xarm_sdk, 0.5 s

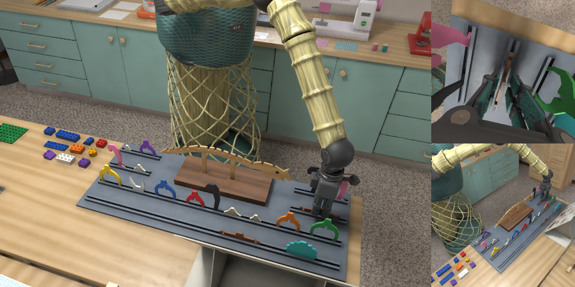R 919 -88 53, 0 0 -100, 71 -71 0, 22. Base. Camera 1408 -691 935, -68 33 -66, 45 89 -1
arm.set_servo_cartesian([919.3, -87.6, 53.3, 179.8, 0.0, 44.9])
arm.set_gripper_position(167)
base.move(0.0, 0.0, 0.0)

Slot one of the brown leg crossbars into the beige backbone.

arm.set_servo_cartesian([919.3, -87.6, 41.9, 179.7, 0.0, 44.8])
